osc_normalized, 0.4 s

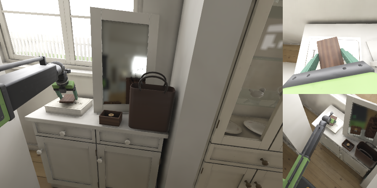R 955 268 83, 45 14 -88, 28 -96 0, 83. Camera 179 -276 471, 93 7 -36, 10 -99 8

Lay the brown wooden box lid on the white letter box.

[0.000, 0.001, -0.045, 0.000, 0.000, 0.000, -0.34]
